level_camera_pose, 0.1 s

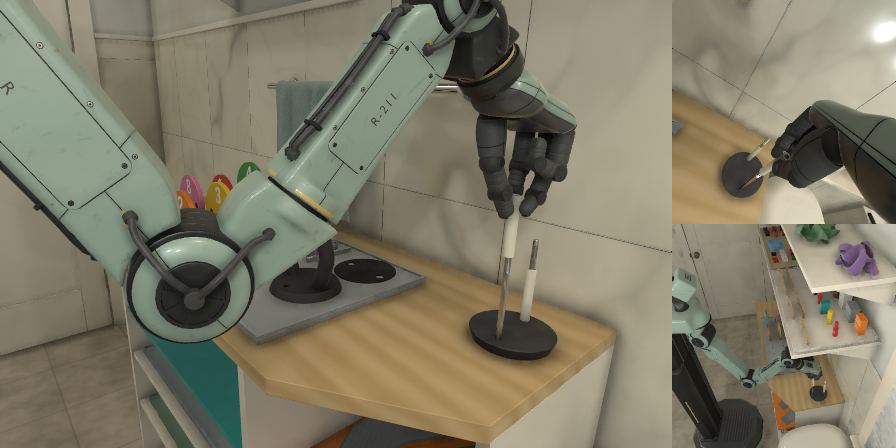R 222 134 548, 10 99 6, 86 -11 50, 2, tips 20 43 148, 31 63 150, 8 65 150, -13 52 67. Base. Camera 345, 0 29 96, 100 -1 0
R555534387510599506586489550002t500500500i500500500m500500500r500500500 B500500500

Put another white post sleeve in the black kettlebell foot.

R556537387510599506586489550000t501509497i499495498m500496498
